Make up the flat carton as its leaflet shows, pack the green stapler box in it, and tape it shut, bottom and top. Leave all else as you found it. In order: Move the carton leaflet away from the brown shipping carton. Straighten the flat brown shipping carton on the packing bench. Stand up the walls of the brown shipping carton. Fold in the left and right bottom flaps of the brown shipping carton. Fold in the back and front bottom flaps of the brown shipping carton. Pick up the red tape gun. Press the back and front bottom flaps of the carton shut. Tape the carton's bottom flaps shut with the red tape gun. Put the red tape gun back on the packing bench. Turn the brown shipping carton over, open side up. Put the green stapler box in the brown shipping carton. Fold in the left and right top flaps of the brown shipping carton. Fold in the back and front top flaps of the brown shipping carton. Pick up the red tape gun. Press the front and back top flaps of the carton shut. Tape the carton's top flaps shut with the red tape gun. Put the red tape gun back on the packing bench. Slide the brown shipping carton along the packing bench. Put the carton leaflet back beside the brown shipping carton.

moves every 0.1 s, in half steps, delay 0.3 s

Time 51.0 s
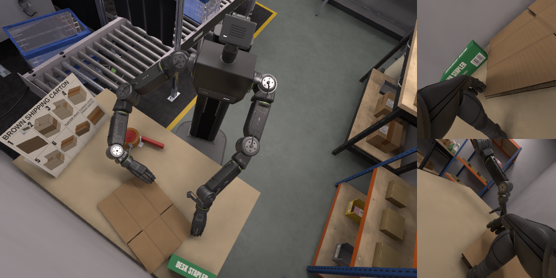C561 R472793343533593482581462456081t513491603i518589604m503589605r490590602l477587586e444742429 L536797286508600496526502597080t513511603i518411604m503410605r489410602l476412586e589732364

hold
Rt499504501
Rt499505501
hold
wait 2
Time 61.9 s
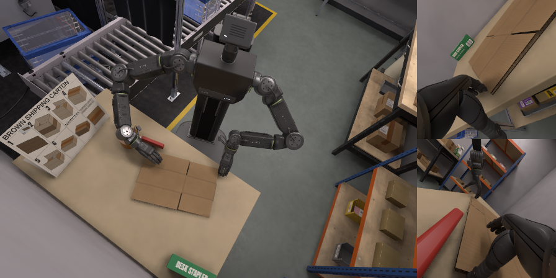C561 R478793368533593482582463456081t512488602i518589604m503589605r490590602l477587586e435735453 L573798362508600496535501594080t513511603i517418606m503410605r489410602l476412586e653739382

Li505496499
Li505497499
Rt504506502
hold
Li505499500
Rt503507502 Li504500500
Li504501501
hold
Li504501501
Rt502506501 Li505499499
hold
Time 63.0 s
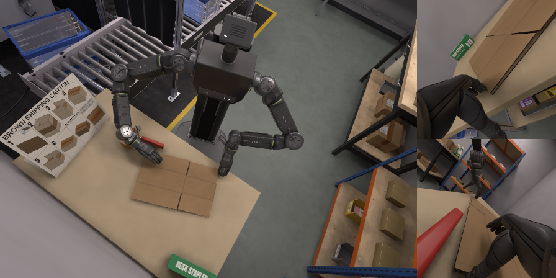C561 R478793368533593482582463456081t513487602i518589604m503589605r490590602l477587586e435735453 L573798362508600496535501594080t513511603i517418606m503410605r489410602l476412586e653739382

Li505498499
Li504499500
Li504500501
Li504501501
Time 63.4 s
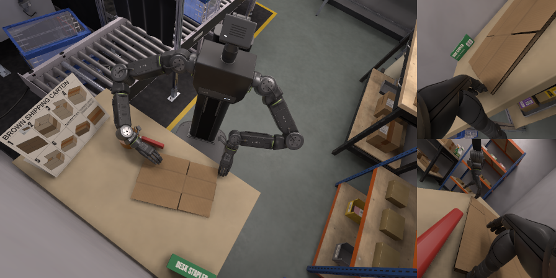C561 R478793368533593482582463456081t512488602i518589604m503589605r490590602l477587586e435735453 L573798362508600496535501594080t513511603i517418605m503410605r489410602l476412586e653739382

hold
Li505499500
hold
Li505498499
hold
Li505498499
Li504500500
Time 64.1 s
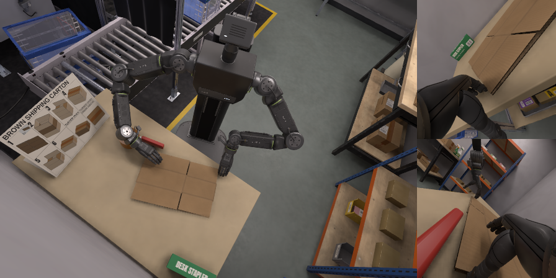C561 R478793368533593482582463456081t512488602i518589604m503589605r490590602l477587586e435735453 L573798362508600496535501594080t513511603i517418606m503410605r489410602l476412586e653739382

hold
Li504501501
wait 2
Li505500500
Li505499499
hold
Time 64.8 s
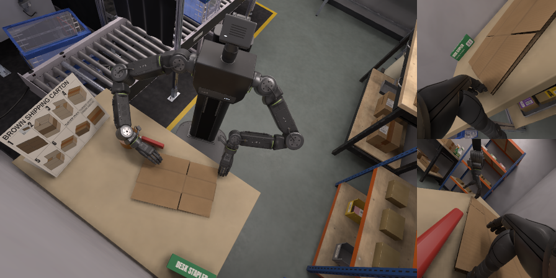C561 R478793368533593482582463456081t512488602i518589604m503589605r490590602l477587586e435735453 L573798362508600496535501594080t513511603i517419606m503410605r489410602l476412586e653739382

R504498501 L501498504i505500500
R500498502 L506496501
R492496502 L514492497i504501501
R484494504t503505502 L521488493501502504500i503501501
R481494496t502504501 L520486479498502509500
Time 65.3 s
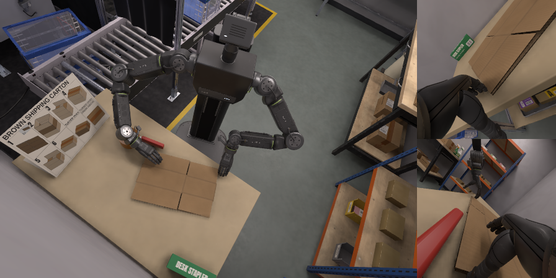C561 R478793368533593482582462456081t513488602i518589604m503589605r490590602l477587586e435735453 L573798362508600496535501594080t513511603i518419606m503410605r489410602l476412586e653738382

R479494489t500502501 L515486461495500514500i500497499
R479496474t498498500 L504486439491498523500i497493498
R483496463t498496500 L494488421489496529500i497492498
R485496454t498497500 L484490409488496534500i497494498
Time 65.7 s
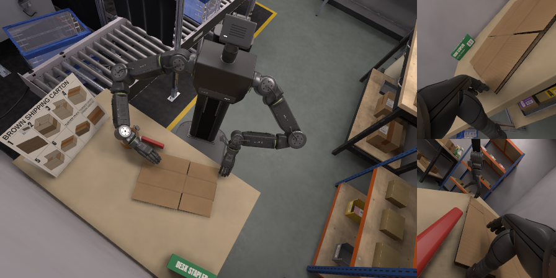C561 R476793368533592482582462456081t515493603i518589604m503589605r490590602l477587586e435735452 L576796361505600496536502593080t513511603i521420607m503410605r489410602l476412586e657735383

R486496452 L481490404486496536500e501494498
R486496450 L479490402487496538500e497500497
R486496450 L479490402485496539500e493504496
R486496450 L479490402485496539500
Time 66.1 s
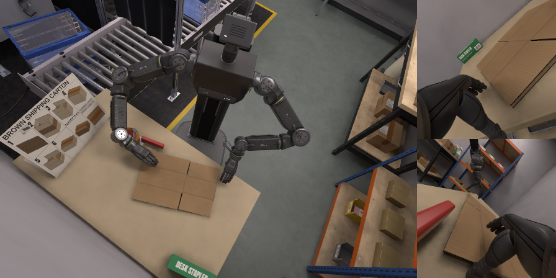C561 R473792362534592482581462456081t513490603i518589604m503589605r490590602l477587586e437738447 L574795348491599490533512594080t513511603i518412605m503410605r489410602l476412586e659733384

R486496450 L479490402485496539500
R486498452 L479492404487496538500
R489498453 L478494409487496538500
R495502460500500502500 L478498425489496531500
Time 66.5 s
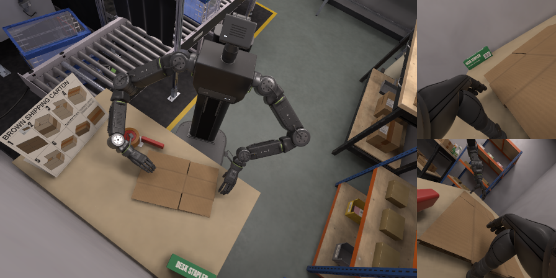C561 R470792354534592482581462456081t513490603i518589604m503589605r490590602l477587586e440740439 L570793332471594482527526593080t513511603i517415605m503410605r489410602l476412586e657735383

R501504469 L478504444492496525500
R509506479 L479508466494496516500
R516508488 L480510486
R521504493 L481508498e483516496
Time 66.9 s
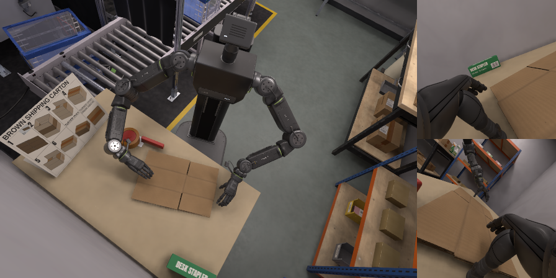C561 R469792346534592482582462456081t513490603i518589604m503589605r490590602l477587586e443741432 L566792317454586476520536591080t513511603i517415605m503410605r489410602l476412586e653740383

R525502494e502500491 L484504504e486508493
R528500495 L490502502
R526500496 L495504503
R524498496
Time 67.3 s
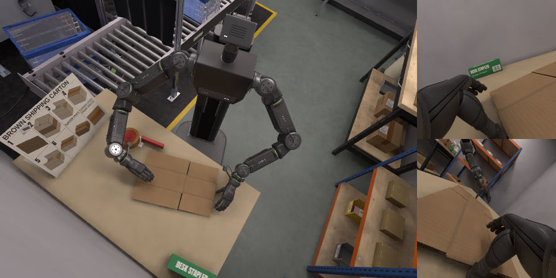C561 R471793344533593482582462456081t513490603i518589604m503589605r490590602l477587586e444742430 L562794314450583474517539591080t513511603i517415605m503410605r489410602l476412586e650743383

R522496497t502506502 L497506503
R522488497t503509504 Lt503499501
R522482497t504512505
R521476495t504514506 Lt506499501
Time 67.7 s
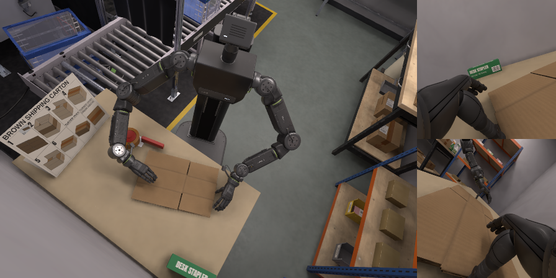C561 R474793343533593482582463456081t510482600i518589604m503589605r490590602l477587586e444742430 L562793314450583474517539591080t510511603i517415605m503410605r489410602l476412586e650743382

R519476495t505519507
R518478496t506522508 Lt508500501
R516482498t506525509 Lt509500501
R508488500t501507503 Lt506500500
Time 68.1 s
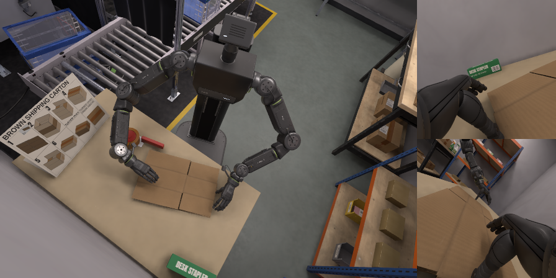C561 R476791343532593482582463456081t510477597i518589604m503589605r490590602l477587586e443741430 L562793314451583474517538591080t508510603i517415605m503410605r489410602l476412586e650742382

Rt498494498
R500496502t498490497
Lt499500500
Lt501500500
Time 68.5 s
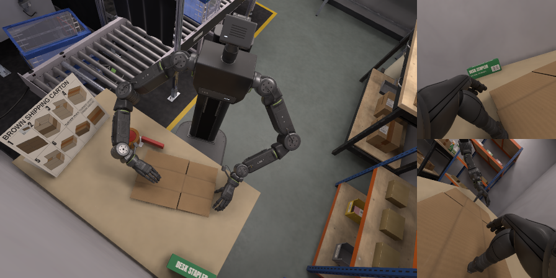C561 R479788342533593482582463456078t515498606i518589604m503589605r490590602l477587586e443741430 L561794314450583474517538591080t516510603i517415605m503410605r489410602l476412586e649743382

Lt500501500
Lt499500500
hold
Lt496500500
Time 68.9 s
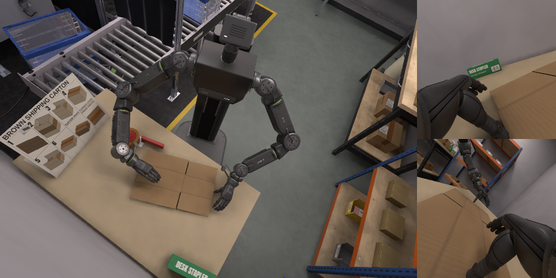C561 R479788342533593482582462456081t513490603i518589604m503589605r490590602l477587586e443741430 L561794314450583474517539591080t517511603i517414605m503410605r489410602l476412586e649743382

hold
Lt495500500
Lt495500500
Lt494500500
hold
Lt494500500
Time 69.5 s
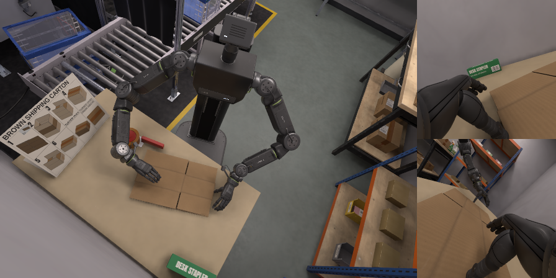C561 R478788342533593482582462456081t513490603i518589604m503589605r490590602l477587586e443741430 L561794315450583474516539591080t515511603i517414605m503410605r489410602l476412586e649743382

Lt493500499
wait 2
Lt493499500
hold
Lt493499500
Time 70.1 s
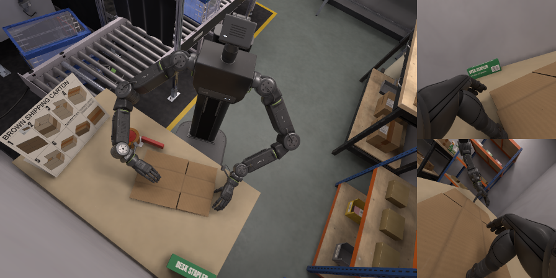C561 R478788342533593482582462456081t513490603i518589604m503589605r490590602l477587586e443741430 L561794315450583474516538591080t514511603i517414605m503410605r489410602l476412586e649743382

Lt492499499
hold
hold
Lt492500499
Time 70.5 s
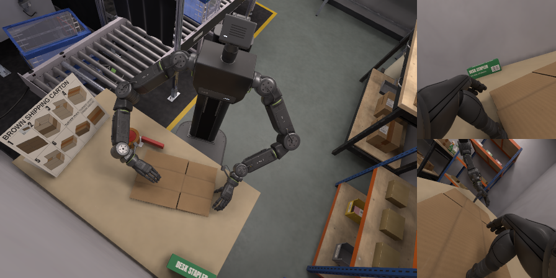C561 R478788342533593482582462456081t513490603i518589604m503589605r490590602l477587586e443741430 L561794315450583474516538591080t514510603i517414605m503410605r489410602l476412586e649743382

Lt494500499
hold
Lt493500499
Lt494500499
Lt495500499
Lt494500499
Lt495501499
Lt493500499
hold
Lt496501499
Lt497501499
Lt499501499
Lt497501499
Lt501502499
Lt498501499
Lt500502499
